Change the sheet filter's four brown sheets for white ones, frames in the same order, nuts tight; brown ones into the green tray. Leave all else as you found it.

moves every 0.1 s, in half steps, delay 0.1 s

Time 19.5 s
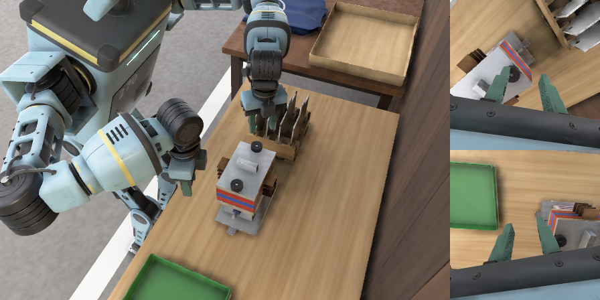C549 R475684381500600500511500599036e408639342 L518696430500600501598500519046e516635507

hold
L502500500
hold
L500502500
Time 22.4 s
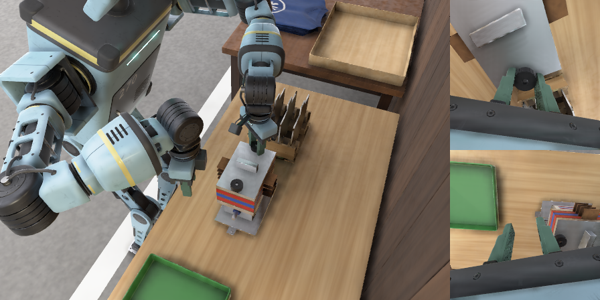C549 R475684381500600500511500599036e408639342 L517706428500600501424499565030e514635503

L500500498498382500500e495482497
L500500498498382500500
L500500498498382500500
L500500500498382500500
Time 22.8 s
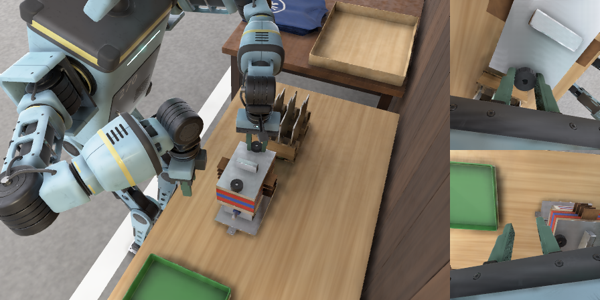C549 R475684381500600500511500599036e408639342 L517706428500600500400500493030e513632502

L500500500498382500500e491478492
L500500500500382500500
L500500498500380500500
L500500498500380500500
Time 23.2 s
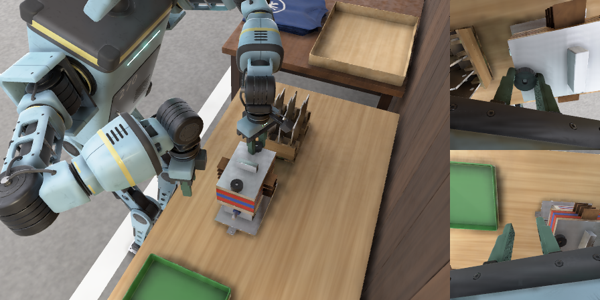C549 R475684381500600500511500599036e408639342 L517706428500600500443500418030e511628500

L500500500498382502500e489476492
L500500500498382502500
L500500500500382500500
L500500500500382500500
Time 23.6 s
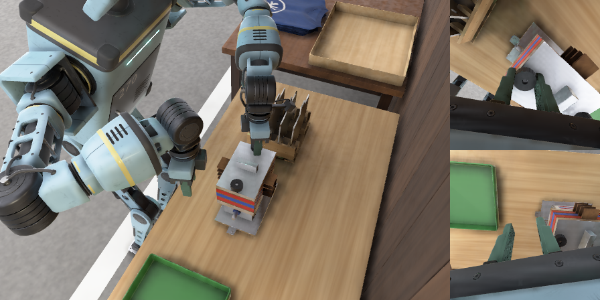C549 R475684381500600500512500599036e408638342 L517706427500600500528500404030e508623499

L500500500500382500500
L500500500500382500500
L500500500500390500500e477474485
L500500500500430500500
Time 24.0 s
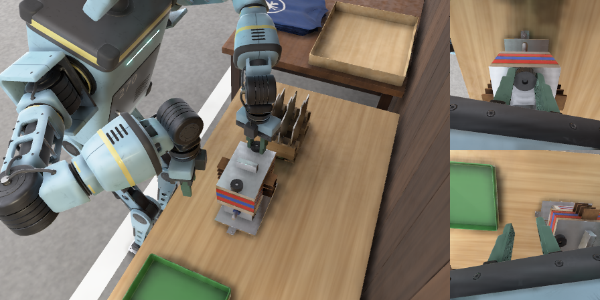C549 R475684381500600500511500599036e408638342 L517706427500600500591500459030e504618496

hold
hold
L500500500500500500500
L500500500500508500511
